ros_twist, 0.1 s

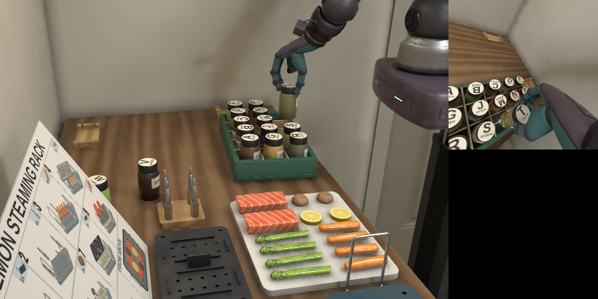R 335 -130 1036, 0 0 -100, 62 -79 0, 34, tips 15 21 124, 23 70 125, 6 70 125, -11 43 56, -22 42 51. Base. Camera 632 997 1408, -11 -90 -43, -99 12 1

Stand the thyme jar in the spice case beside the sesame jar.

twist: {linear: {x: 0.004, y: -0.004, z: -0.166}, angular: {x: 0.01, y: 0.03, z: -0.01}}
gripper: {position: 0.019}
thumb: {thumb_x: 0.000, thumb_y: 0.000, thumb_z: 0.000}
index: {index_x: 0.000, index_y: 0.000, index_z: 0.000}
middle: {middle_x: 0.000, middle_y: 0.000, middle_z: 0.000}
ring: {ring_x: 0.000, ring_y: 0.000, ring_z: 0.000}
little: {little_x: 0.000, little_y: 0.000, little_z: 0.000}
cmd_vel: {linear: {x: 0.000, y: 0.000}, angular: {z: 0.00}}
